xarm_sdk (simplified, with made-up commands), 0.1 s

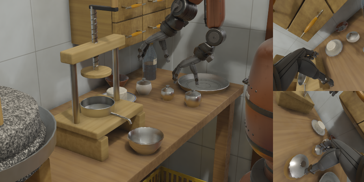R 441 -147 98, 0 1 -100, 100 6 1, 75, tips 13 -5 105, 18 83 106, 3 83 105, -11 82 102. L 535 -11 225, 0 0 -100, -100 0 0, 81, tips 13 10 103, 18 -89 104, 3 -89 105, -11 -90 102. Camera 160 1350 647, 29 -89 -36, -95 -31 -1
right.set_servo_cartesian([440.7, -146.9, 97.8, 179.7, -0.3, 93.4])
right.set_gripper_position(795)
right.move_thumb(12.6, -5.0, 104.6)
right.move_index(18.1, 83.2, 105.9)
right.move_middle(2.9, 82.8, 105.5)
right.move_ring(-10.7, 82.3, 102.4)
left.set_servo_cartesian([534.9, -10.7, 224.9, -180.0, 0.0, -90.0])
left.set_gripper_position(850)
left.move_thumb(12.6, 10.3, 103.3)
left.move_index(17.8, -89.0, 104.3)
left.move_middle(3.3, -89.5, 105.3)
left.move_ring(-10.6, -90.1, 102.1)

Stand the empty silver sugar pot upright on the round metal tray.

right.set_servo_cartesian([485.5, -160.3, 93.5, 179.7, -0.3, 91.8])
right.set_gripper_position(807)
right.move_thumb(12.7, -4.9, 104.5)
right.move_index(18.1, 83.8, 105.9)
right.move_middle(3.0, 83.6, 105.3)
right.move_ring(-10.6, 84.7, 101.9)
left.set_servo_cartesian([535.1, -10.7, 224.7, -180.0, 0.0, -90.0])
